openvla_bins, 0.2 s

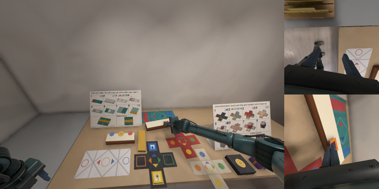R 203 229 740, -20 22 95, -11 -97 20, 0. L -397 361 354, 1 86 50, 20 -49 85, 65. Base. Camera 1432, 0 -87 -50

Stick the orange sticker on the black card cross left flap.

128 127 127 128 128 128 1 128 128 128 128 128 128 150 128 128 128
